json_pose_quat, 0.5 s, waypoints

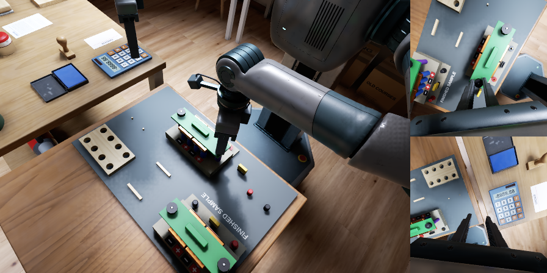R 523 -318 196, 0 0 -100, -42 -91 0, 42. L 519 64 115, 0 0 -100, -80 -59 0, 23. Camera 825 264 662, -44 -37 -82, -73 68 8
{"right": {"position": [0.523, -0.318, 0.196], "rotation": [0.002, -0.976, 0.217, 0.002], "gripper": 0.042}, "left": {"position": [0.519, 0.064, 0.115], "rotation": [0.002, -0.893, 0.451, -0.001], "gripper": 0.023}}

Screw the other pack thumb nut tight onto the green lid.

{"right": {"position": [0.524, -0.318, 0.196]}, "left": {"position": [0.519, 0.064, 0.114], "rotation": [0.001, -0.430, 0.903, -0.002], "gripper": 0.000}}
